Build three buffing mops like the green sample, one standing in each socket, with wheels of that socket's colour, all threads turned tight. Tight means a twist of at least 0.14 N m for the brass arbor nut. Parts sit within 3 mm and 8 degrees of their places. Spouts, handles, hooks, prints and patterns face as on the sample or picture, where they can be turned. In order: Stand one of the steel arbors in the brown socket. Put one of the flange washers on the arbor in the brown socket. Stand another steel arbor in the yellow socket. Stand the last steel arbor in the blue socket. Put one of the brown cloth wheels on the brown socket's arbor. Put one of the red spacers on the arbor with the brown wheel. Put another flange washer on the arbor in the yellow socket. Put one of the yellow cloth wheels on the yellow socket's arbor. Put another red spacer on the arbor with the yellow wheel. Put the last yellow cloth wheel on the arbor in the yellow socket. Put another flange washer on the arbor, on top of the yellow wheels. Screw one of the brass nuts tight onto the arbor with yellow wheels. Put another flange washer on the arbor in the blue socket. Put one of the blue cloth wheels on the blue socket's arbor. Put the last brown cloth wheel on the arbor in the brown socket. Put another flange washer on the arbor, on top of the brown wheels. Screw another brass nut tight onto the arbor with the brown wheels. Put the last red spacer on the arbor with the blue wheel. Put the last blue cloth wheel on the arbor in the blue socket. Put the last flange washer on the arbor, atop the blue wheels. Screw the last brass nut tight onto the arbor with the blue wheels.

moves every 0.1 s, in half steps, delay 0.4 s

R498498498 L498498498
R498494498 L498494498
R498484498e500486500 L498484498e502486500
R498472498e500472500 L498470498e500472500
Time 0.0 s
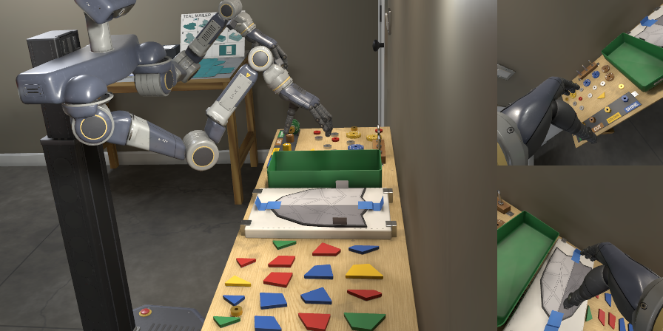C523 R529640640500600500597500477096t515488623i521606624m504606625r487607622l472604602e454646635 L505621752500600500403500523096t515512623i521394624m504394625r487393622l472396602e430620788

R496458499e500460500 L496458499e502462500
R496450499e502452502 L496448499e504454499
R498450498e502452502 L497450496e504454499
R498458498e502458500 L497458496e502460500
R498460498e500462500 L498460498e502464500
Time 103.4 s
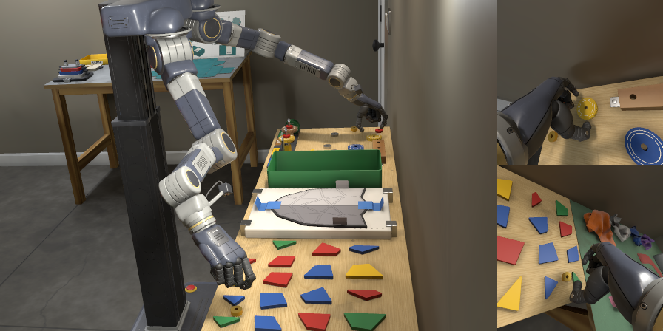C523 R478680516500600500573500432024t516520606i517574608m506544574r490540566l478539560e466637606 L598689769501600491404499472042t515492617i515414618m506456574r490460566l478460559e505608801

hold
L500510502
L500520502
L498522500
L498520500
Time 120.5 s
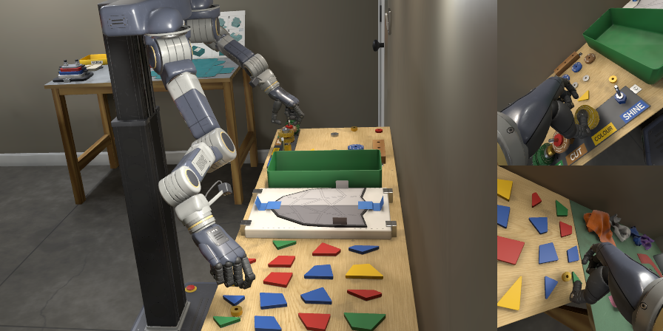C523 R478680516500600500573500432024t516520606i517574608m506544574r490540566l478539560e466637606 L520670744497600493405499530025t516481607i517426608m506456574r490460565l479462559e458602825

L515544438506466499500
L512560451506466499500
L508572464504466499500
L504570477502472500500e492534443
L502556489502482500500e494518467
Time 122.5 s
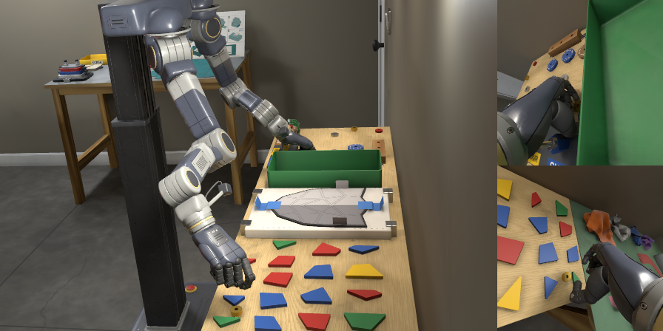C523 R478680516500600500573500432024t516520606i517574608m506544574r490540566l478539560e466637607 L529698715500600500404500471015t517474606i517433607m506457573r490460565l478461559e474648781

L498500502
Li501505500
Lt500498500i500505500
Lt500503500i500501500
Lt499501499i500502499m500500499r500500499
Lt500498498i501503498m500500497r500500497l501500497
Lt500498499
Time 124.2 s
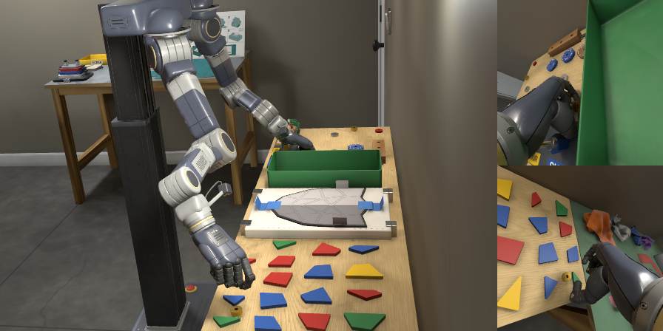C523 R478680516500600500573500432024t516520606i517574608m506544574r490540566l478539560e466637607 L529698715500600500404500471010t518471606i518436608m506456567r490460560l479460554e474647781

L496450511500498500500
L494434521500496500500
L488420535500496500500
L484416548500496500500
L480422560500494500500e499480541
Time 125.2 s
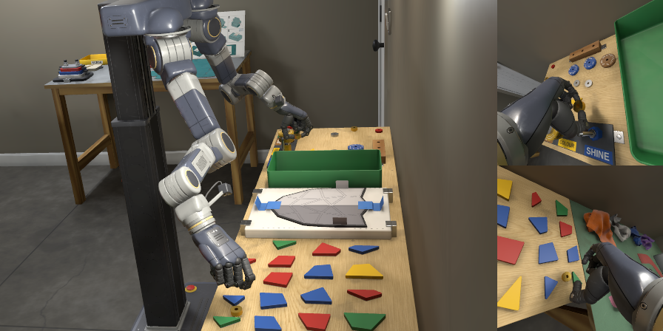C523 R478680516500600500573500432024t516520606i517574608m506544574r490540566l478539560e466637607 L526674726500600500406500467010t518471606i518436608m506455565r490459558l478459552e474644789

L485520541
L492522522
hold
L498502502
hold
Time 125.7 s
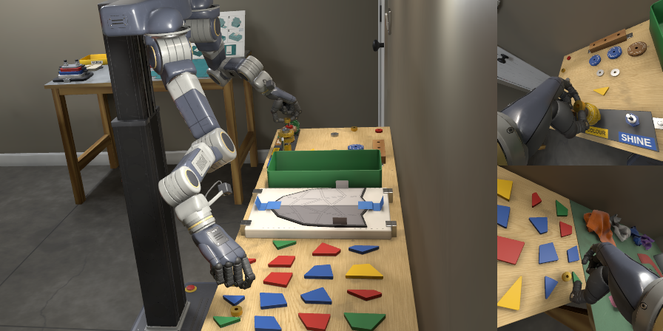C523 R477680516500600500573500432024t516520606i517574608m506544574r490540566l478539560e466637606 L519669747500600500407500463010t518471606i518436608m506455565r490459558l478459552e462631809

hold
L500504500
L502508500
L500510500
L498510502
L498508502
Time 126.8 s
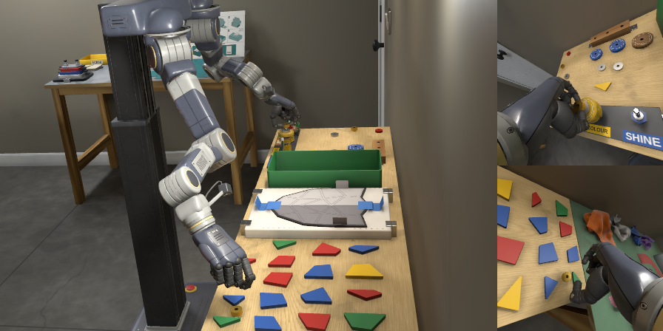C523 R478680516500600500573500432024t516520606i517574608m506544574r490540566l478539560e466637606 L518674750500600500407500463010t518471606i518436608m506455565r490459558l478459552e459628811

L498502502500604500500m500500498l500500499e520332578
L496502501498606502500r500499499e535336551
L498502500498606502500i501506498l500499499e551352521
Re500500500 L498502498498604500500e592346494
L500498500498572498500
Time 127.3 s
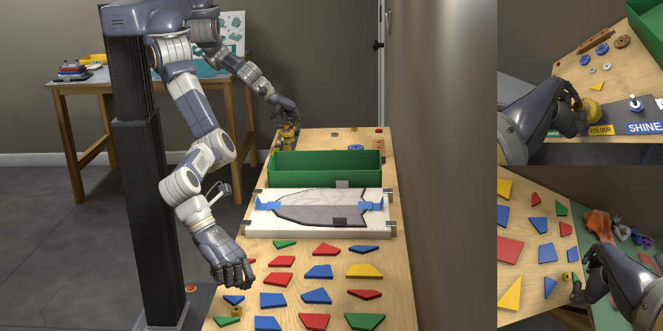C523 R478680516500600500573500432024t516520606i517574608m506544574r490540566l478539560e466637606 L519675750500600500400500495010t518471606i518437607m506455565r490458557l478459552e459615820

L502498502498528498500
L500498502498506498500
hold
hold
hold
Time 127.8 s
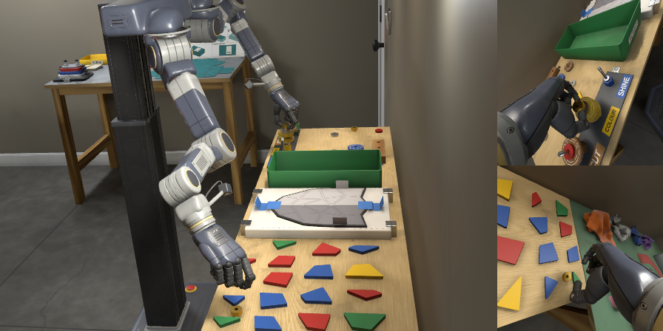C523 R478680516500600500573500432024t516520606i517574608m506544574r490540566l478539560e466637606 L518675750499600501434499575010t518471606i518437607m506455563r490457556l478458551e477574824

L500500500t499499499i500503499
Lt500501500i500499500
Lt500502500i500498500
Lt500503500i500497500
Lt500504500i500497500
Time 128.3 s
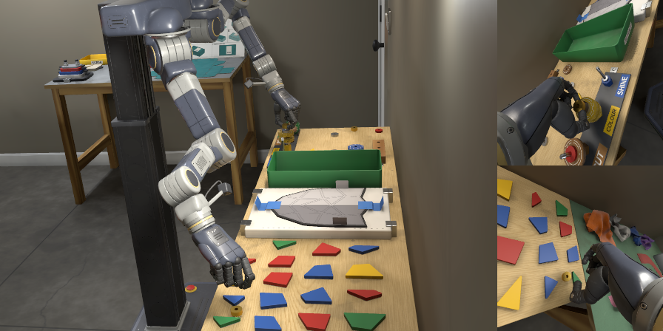C523 R477680516500600500573500432024t516520606i517574608m506544574r490540566l478539560e466637606 L519675750500600500436500577010t519471607i518437608m506455563r490457556l478458551e478573824

Lt499503500
Lt499501500i499498500m500500502r500501501l500501501
Lm500501506r500502504l500500503
L501500518t499499500m500502507r500501504l500501504
L505500538m500501507l501502506
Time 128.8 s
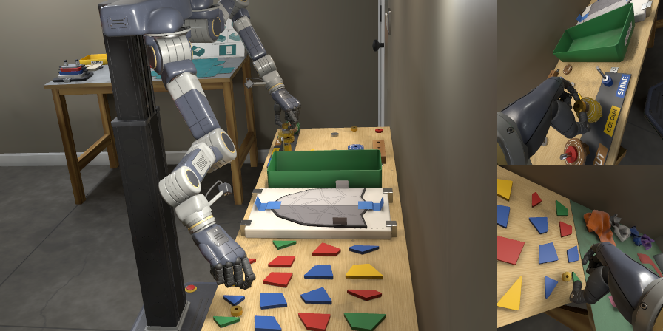C523 R478680516500600500573500432024t516520606i517574608m506544574r490540566l478539560e466637606 L519675750500600500436500577017t519476607i518433608m506455563r490457556l478458551e478573824

L495502527500488500500m500500505r500501505l501501503
L479502498500474500500r500501505e418574531
L471500483500466500500r500501503l500500501e397610527
L468498479500464500500r500500502l501501502
L468498479500462500500
L469498483502462500500i501507498e418598482
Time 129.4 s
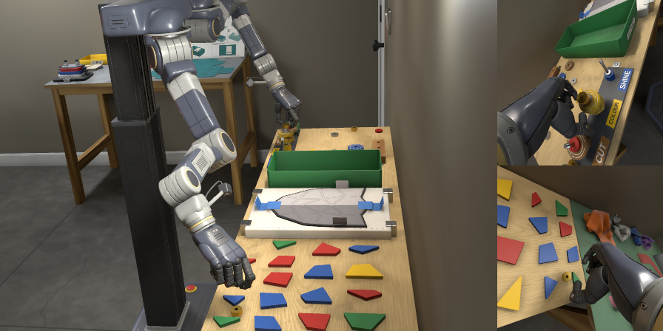C523 R478680516500600500573500432024t516520606i517574608m506544574r490540566l478539560e466637606 L519675754500600500433500574016t517475607i517431608m506457572r490459561l478460557e476571825

L500498478502462500500i502508497e479588475
L549500469500462500500i502508497e541596466
L556502486500464500500i501504499
L529500515500464500500i499499501m500500501l500500501e502546477
L510498531500462500500i499497501e495516493
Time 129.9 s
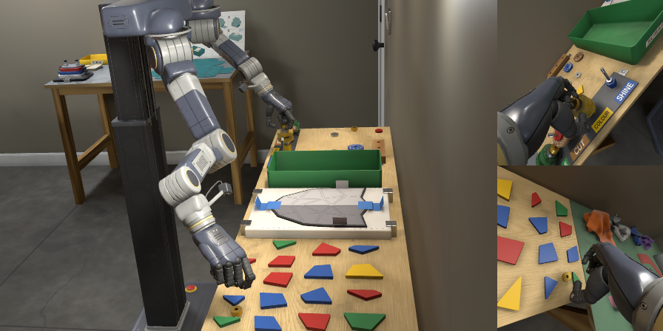C523 R478680516500600500573500432024t516520606i517574608m506544574r490540566l478539560e466637606 L512675749500600500412500547019t517475607i516427609m506457573r490460566l479461559e449600826

L504498534500462498500e500504498
L508500535502464498500t498498499e510502498
L515500536502464500500t496498498e509512492
L488502524502464500500e505510495
L446502506500462500500t497496497e512500500
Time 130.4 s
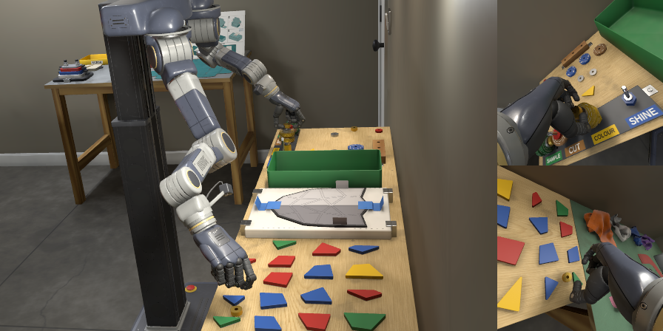C523 R478680516500600500573500432024t516520606i517574608m506544574r490540566l478539560e466637607 L521675748499600499401499513017t519476607i517433607m506457574r490460566l479461559e454616820

L445500486500466500500e533514492
L479498473500470500500t501500500e554538472
L498500468500480500500e551546465
L503500471t501501501e533536470
L495500472500500502500
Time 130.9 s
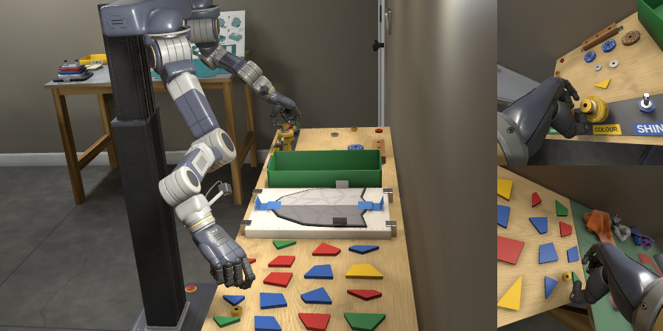C523 R478680516500600500573500432024t516520606i517574608m506544574r490540566l478539560e466637606 L517675754500600500403500477016t516475606i517431607m506457574r490460566l479461559e455618819

L489500472i500504499
L511500484i501506499
L548502506i501508498
L545500524
L512500532i500501500
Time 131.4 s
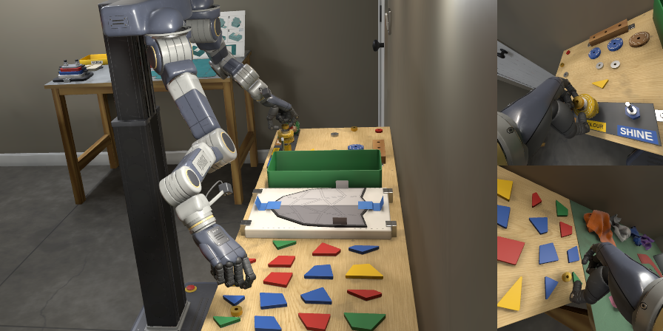C523 R478680516500600500573500432024t516520606i517574608m506544574r490540566l478539560e466637606 L515675747500600500408500462019t517475606i516426609m506457574r490460566l479461559e466628810

L493500532i500499501
L491500530i500498501
L498500533
L506500535t496498499
L486502523t495496499
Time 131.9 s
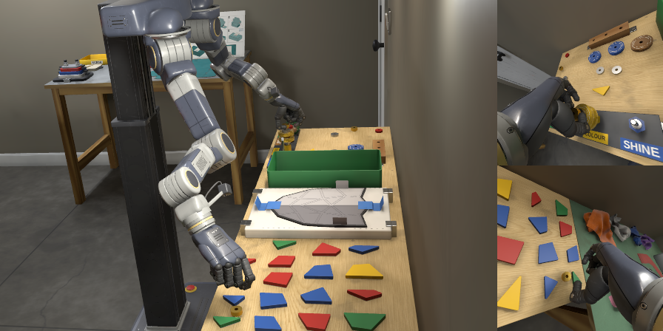C523 R478680516500600500573500432024t516520606i517574608m506544574r490540566l478539560e466637606 L522675749499600500407500463016t517475606i517433607m506457574r490460566l479461559e466627811

L452502505t494495498
L454502484t497496498
L485500472t501500500
L503498469
L505498471
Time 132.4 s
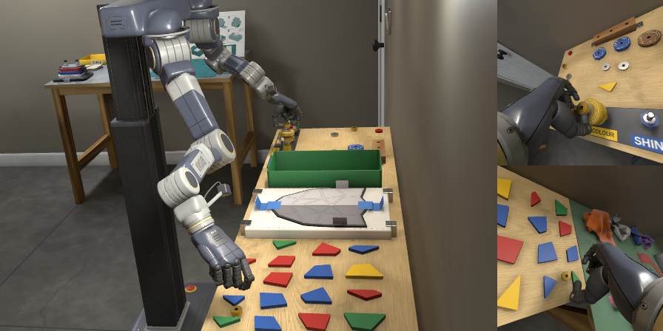C523 R477680516500600500573500432024t516520606i517574608m506544574r490540566l478539560e466637606 L519675754500600500407500463018t518477607i517431608m506457574r490460566l479461559e460622816

L497500470
L489500472i500504498
L512500486i501507498
L548500508i501508497
L545500524
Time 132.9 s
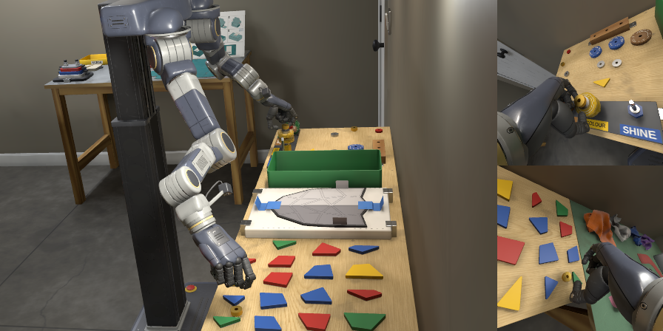C523 R478680516500600500573500432024t516520606i517574608m506544574r490540566l478539560e467637607 L515675749500600501407500462017t517474606i516428609m506457574r490460566l479461559e462627812

L512500530i500500501
L493500532i500498501
L492500532
L498500533
L506500535t496499499
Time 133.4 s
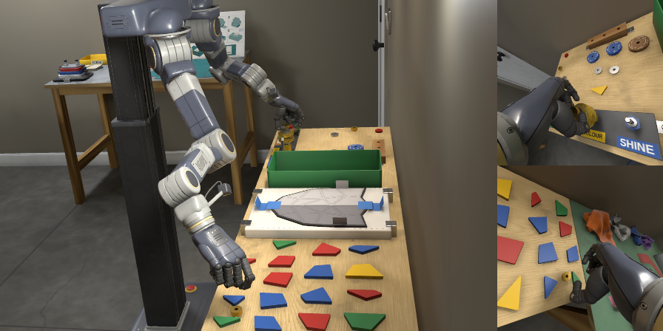C523 R477680516500600500573500432024t516520606i517574608m506544574r490540566l478539560e466637606 L522675747499600500407500463015t517475607i517433607m506457574r490460566l479461559e465630809

L486502525t494497498
L452502506t493496497e501472518
L454502484t495496497e524482510
L485500472t500499500e530512488
L503498469t502500501
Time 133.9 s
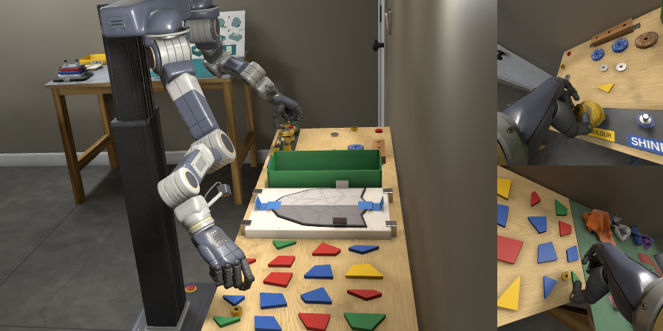C523 R477680515500600500573500432024t516520606i517574608m506544574r490540566l478539560e466637606 L520675753499600500407499463020t522478608i517431608m506457574r490460566l479461559e460625814

L503498471t502501501
L497500470
L489500472i501505499
L497500494
L515500528i501508498
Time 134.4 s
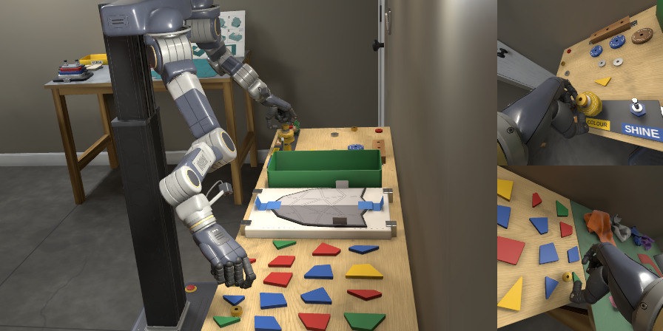C523 R478680516500600500573500432024t516520606i517574608m506544574r490540566l478539560e466637607 L515675750500600501407500463016t516474606i517430608m506457574r490460566l479461559e464624814

L519500535i500507498
L509500519
Li499499500
hold
Li499497501
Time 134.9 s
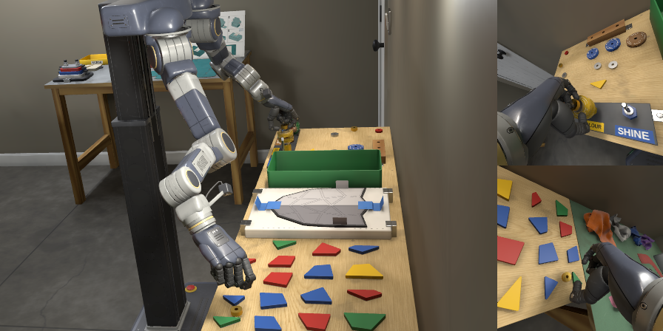C523 R478680516500600500573500432024t516520606i517574608m506544574r490540566l478539560e466637606 L516675748499600500407500463016t517475606i517431608m506457574r490460566l479461559e465626812

hold
L504498499i500499500
L522498488
L530500485
L513502502
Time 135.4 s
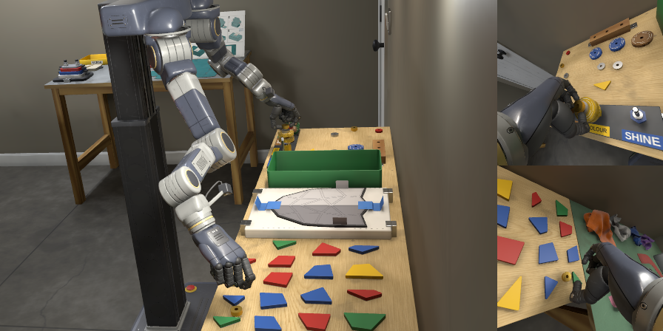C523 R478680516500600500573500432024t516520606i517574608m506544574r490540566l478539560e466637606 L518675750500600500407500463016t517475606i517432607m506457574r490460566l479461559e464625813

L494500521
L489498530
L494500534
L502500534
L497500531t495498499
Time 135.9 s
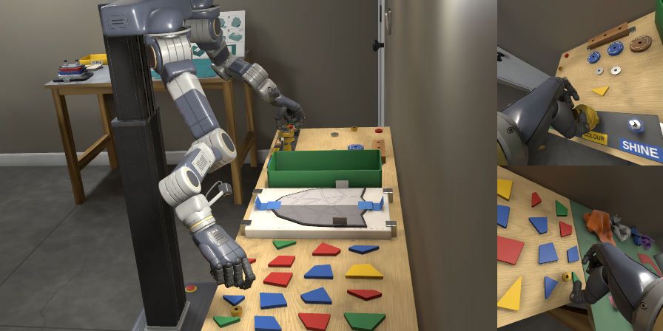C523 R478680516500600500573500432024t516520606i517574608m506544574r490540566l478539560e466637606 L522675748499600500407500463016t517475606i517431607m506457574r490460566l479461559e467627811

L468502516t494496498
L448502495t494495498
L468500477t499498499
L497498470t501500500
L505500471
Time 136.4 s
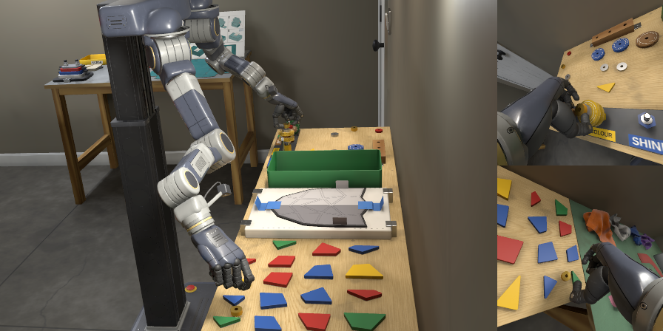C523 R477680516500600500573500432024t516520606i517574608m506544574r490540566l478539560e466637606 L520675753499600500407499463019t521478608i517431607m506457574r490460566l479461559e462622816

L501500471
L493500471i501504500
L498500476i501506499
L530500495i501508498
L552500517i501507498
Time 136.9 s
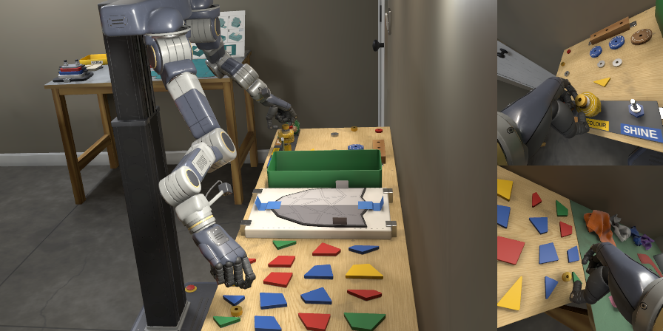C523 R478680516500600500573500432024t516520606i517574608m506544574r490540566l478539560e466637607 L515675749500600501407500462017t516474606i516427608m506457574r490460566l479461559e463628812

L530500529i500501500
L500500533i500499500
L492500532i499498500
L495500531
L504500534t497499500
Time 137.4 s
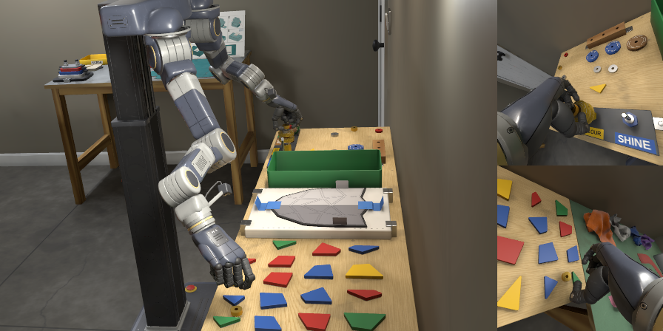C523 R477680516500600500573500432024t516520606i517574608m506544574r490540566l478539560e466637606 L521675746499600500407500463015t517475606i517433607m506457574r490460566l479461559e465630809

L500502533t495498499e487474521
L468502516t494497499e483482517
L449502497t493496498e502486510
L468500477t498498499e532498498
L497500470t501500500e538516485
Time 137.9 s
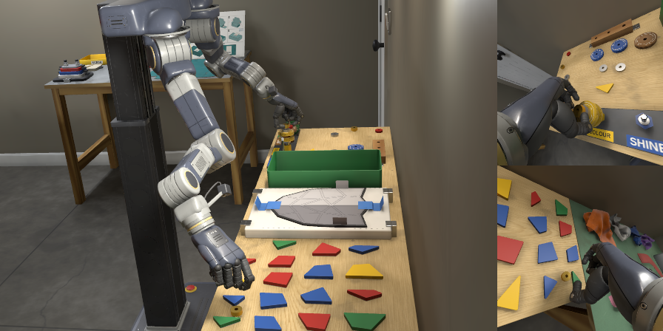C523 R477680516500600500573500432024t516520606i517574608m506544574r490540566l478539560e466637606 L521675752499600500407499463018t522477607i517432607m506457574r490460566l479461559e461625814

L505500471
L499498472i500501500
L492498469
L498500476i501506499
L530502497i501508498
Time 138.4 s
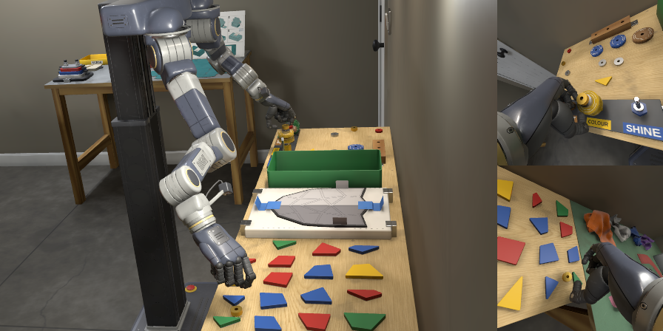C523 R478680516500600500573500432024t516520606i517574608m506544574r490540566l478539560e466637607 L514675750500600500407500463016t515474606i517431608m506457574r490460566l479461559e464623815

L552500517i501507498
L530500529i500501500
L500500533i500499500
L492500532
L495500531i500499500
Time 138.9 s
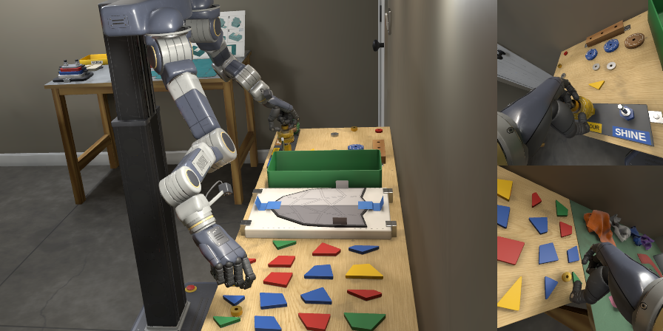C523 R478680516500600500573500432024t516520606i517574608m506544574r490540566l478539560e466637606 L518675745500600500407500463016t517475606i517431608m506457574r490460566l479461559e468629810

L502500534
L497500531t495498499
L468502516t494496498
L448502495t494495497
L468500477t499498499
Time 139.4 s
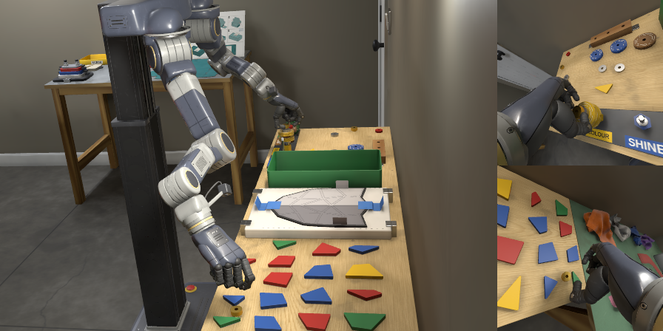C523 R477680516500600500573500432024t516520606i517574608m506544574r490540566l478539560e466637606 L521675751499600500407499463018t521477607i517432607m506457574r490460566l479461559e464624814

L497498470t501500500
L505500471t502501501
L501500469i500501500
L492500469
L498500476i501506499
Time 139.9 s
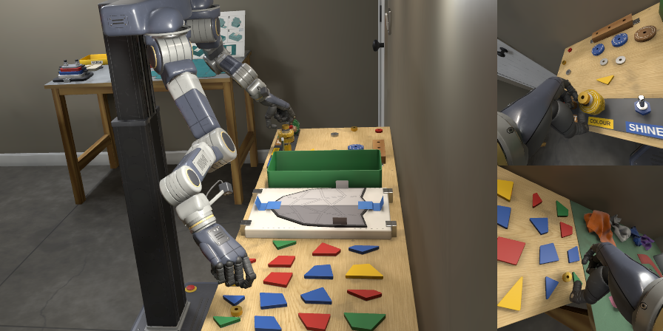C523 R478680517500600500573500432024t516520606i517574608m506544574r490540566l478539560e467637607 L514675752500600500407500463015t515474606i517432607m506457574r490460566l479461559e460623815

L530500497i501508498
L552500517i501507498
L530500529i500501499
L499500531i500499500
L491500530i500498501
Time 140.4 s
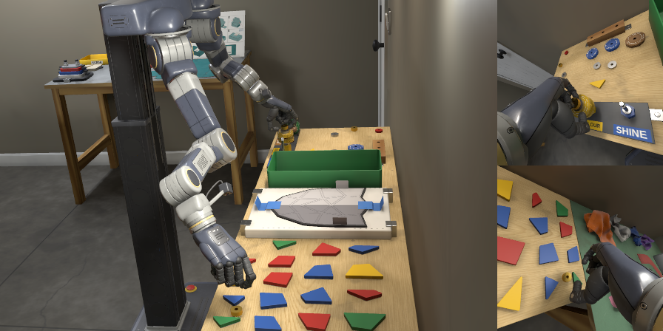C523 R478680516500600500573500432024t516520606i517574608m506544574r490540566l478539560e466637606 L515675745500600500407500463018t517475607i516427609m506457574r490460566l479461559e465630809

L495500531
L502500534t496499499i500499500
Lt494498499
L492502501t493496498
L480502481t493495497
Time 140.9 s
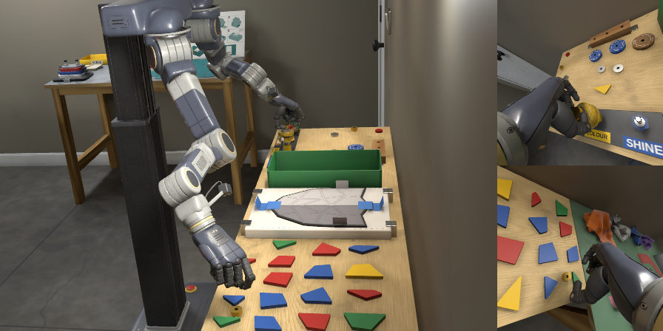C523 R478680516500600500573500432024t516520606i517574608m506544574r490540566l478539560e466637606 L521675750499600500407499463017t520476607i517432607m506457574r490460566l479461559e463627812

L485500482t496496497
Lt500499499
Lt502501501
hold
Lt502501501
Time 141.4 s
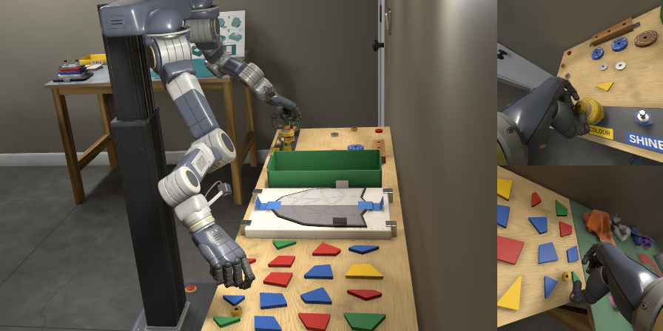C523 R478680516500600500573500432024t516520606i517574608m506544574r490540566l478539560e466637607 L519675751500600500407500463016t515475606i517431607m506457574r490460566l479461559e461626813

hold
hold
L498502500
hold
hold
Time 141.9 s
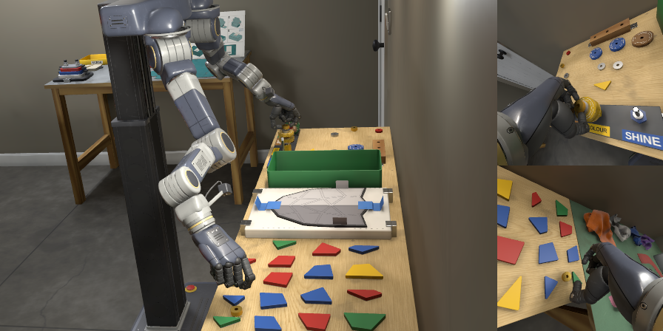C523 R478680516500600500573500432024t516520606i517574608m506544574r490540566l478539560e466637606 L518675750500600500407500463016t517475606i517431607m506457574r490460566l479461559e462627812

L480500514
L465500522
L477498506
L499500482
L509500472
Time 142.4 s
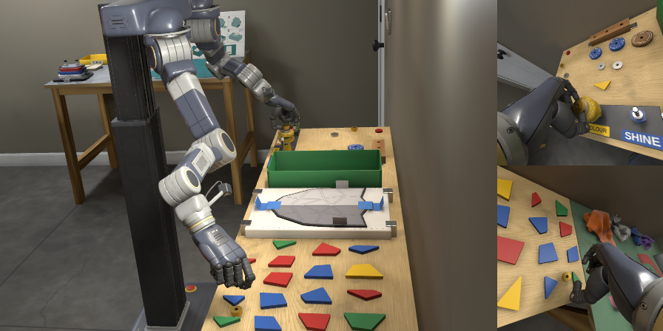C523 R478680516500600500573500432024t516520606i517574608m506544574r490540566l478539560e466637606 L517675750500600500407500463016t517475606i517431607m506457574r490460566l479461559e462627812

L505500471
L495500470
L491500473i501505499
L523500492i501507499
L553500515i501507498
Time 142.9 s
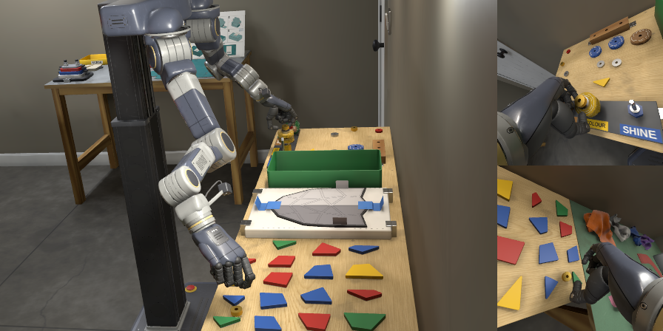C523 R478680516500600500573500432024t516520606i517574608m506544574r490540566l478539560e466637606 L515675749500600500407500462018t517475606i517428608m506457574r490460566l479461559e461627812

L537500528i500502499
L504500532i500499500
L492498532
L493500532500500498500e484470525
L500500533t496499499
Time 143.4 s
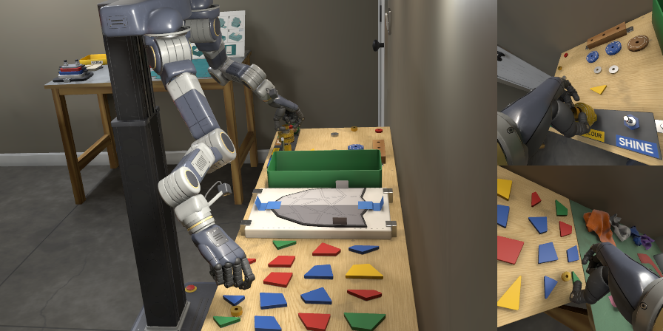C523 R477680516500600500573500432024t516520606i517574608m506544574r490540566l478539560e466637606 L522675747499600500407500463015t517475606i518433607m506457574r490460566l479461559e464631808

L502500534t494498499
L475502521
L447502501t492495497e505476515
L460502481t497497498e529490503
L493500473t501500500
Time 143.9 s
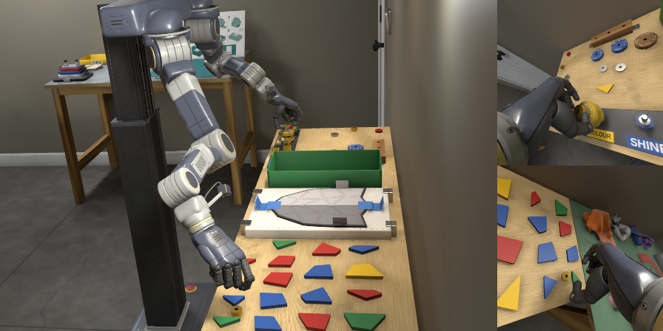C523 R477680515500600500573500432024t516520606i517574608m506544574r490540566l478539560e466637606 L521675752500600499407500464019t522478608i517432607m506457574r490460566l479461559e460625814

L505498469
L503498469
L495500470
L491500475i501505499
L523500492i501506498
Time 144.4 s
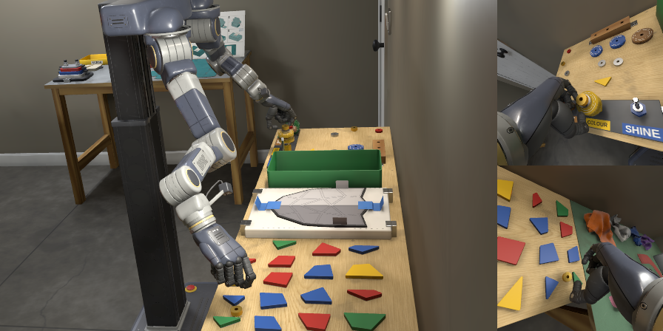C523 R478680516500600500573500432024t516520606i517574608m506544574r490540566l478539560e466637607 L515676750500600500407501463016t516474606i517430608m506457574r490460566l479461559e462623815

L553500513i500507498
L537500528i500502499
L504500532i500499500
L490500532
L493498532i500499501
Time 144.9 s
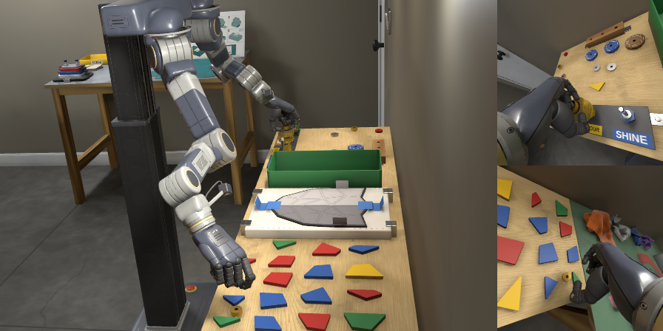C523 R477680516500600500573500432024t516520606i517574608m506544574r490540566l478539560e466637606 L519675745500600500407500463016t517475606i517432607m506457574r490460566l479461559e466629810

L502500532
L504500534t495498499
L475502521t494496499
L447502501t493495498
L460502481
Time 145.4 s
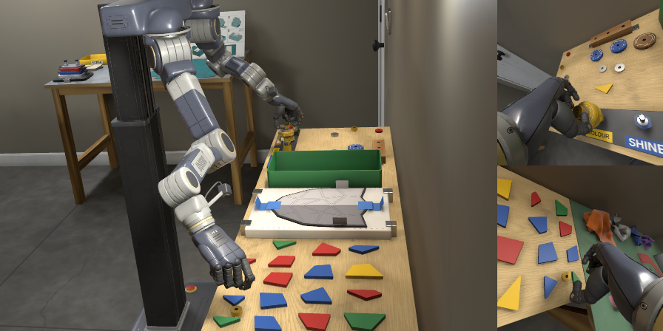C523 R477680516500600500573500432024t516520606i517574608m506544574r490540566l478539560e466637606 L521675751500600500407500463018t521477607i517431608m506457574r490460566l479461559e462625814

L493500471t501500500
L505498469
L503498471
L495500470
L493500473i501505498
